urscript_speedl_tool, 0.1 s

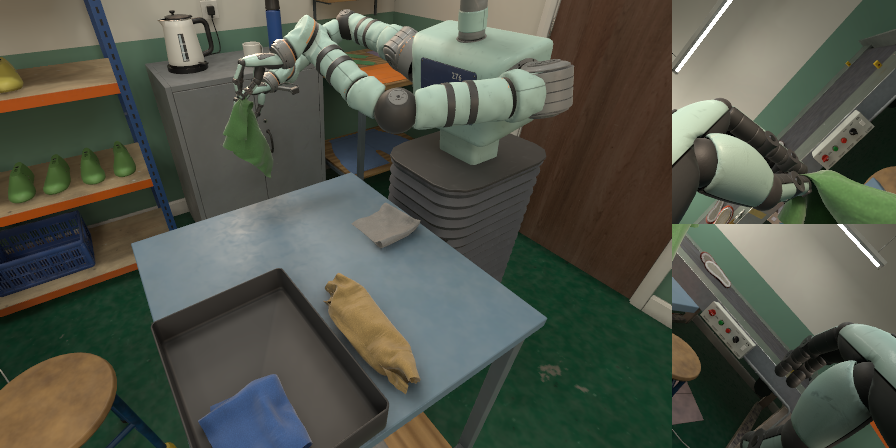R -283 435 1147, -37 85 -38, -59 -53 -61, 50, tips 13 8 105, 18 70 105, 4 71 105. L -219 283 871, -43 87 -26, 74 50 45, 0, tips 14 -32 105, 18 -43 106, 5 -41 104. Base. Camera 576, -1 60 80, 100 1 0

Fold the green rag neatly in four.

speedl(in_tool([0.000, 0.000, 0.000, 0.00, 0.00, 0.00]), a=5) # right
rq_move(99) # right
set_thumb([0.000, 0.000, 0.000]) # right
set_index([0.000, 0.000, 0.000]) # right
set_middle([0.000, 0.000, 0.000]) # right
speedl(in_tool([-0.006, -0.001, 0.010, 0.00, 0.00, 0.00]), a=5) # left
rq_move(255) # left
set_thumb([0.000, 0.000, 0.000]) # left
set_index([0.000, 0.000, 0.000]) # left
set_middle([0.000, 0.000, 0.000]) # left
set_base([0.000, 0.000, 0.00])
